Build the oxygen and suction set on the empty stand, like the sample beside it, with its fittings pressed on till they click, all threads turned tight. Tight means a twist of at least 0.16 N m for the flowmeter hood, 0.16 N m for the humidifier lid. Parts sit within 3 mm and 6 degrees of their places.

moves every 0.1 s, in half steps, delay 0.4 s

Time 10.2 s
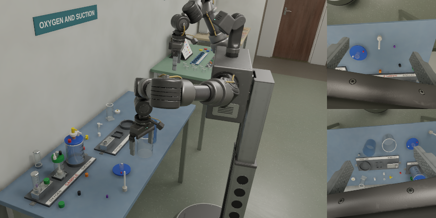C528 R522625604499600500478500402110e549543664 L484693515499600500439500421110e504600463

hold
R500500502 L500500500
hold
hold
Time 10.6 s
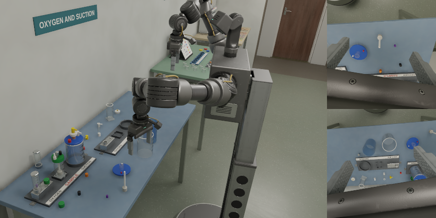C528 R521626604500600500478500402110e549543665 L483693516500600500439500421110e503600464

hold
R498512500500508500500
R492530501500516500500
R478560501500532500500
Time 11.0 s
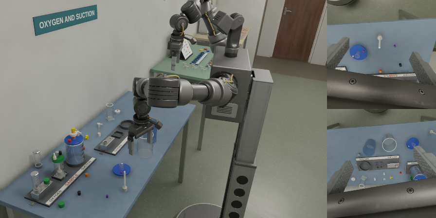C528 R521625604500600500478500402110e549543665 L483693516500600500439500421110e503600464

R466586504500546500500
R458608505500558500500
R454620503500566500500
R454622503500568500500
